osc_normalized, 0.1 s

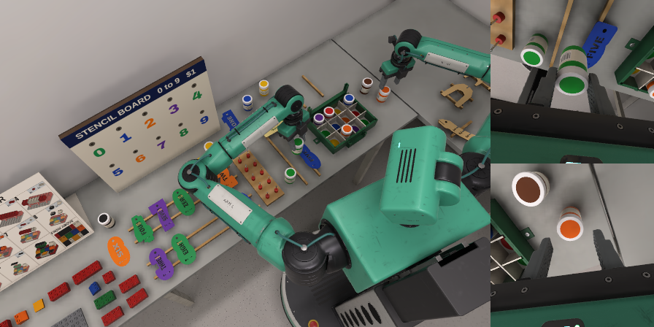R 553 -419 105, 0 0 -100, -9 -100 0, 55. L 463 40 143, -25 -8 -97, 34 -94 -1, 41. Base. Camera -45 404 1221, 43 -13 -89, -42 -90 -7

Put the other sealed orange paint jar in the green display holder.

[0.000, 0.000, 0.000, 0.000, 0.000, 0.000, -0.01, 0.039, -0.146, -0.004, -0.007, 0.001, 0.018, 0.37, 0.000, 0.000, 0.000]
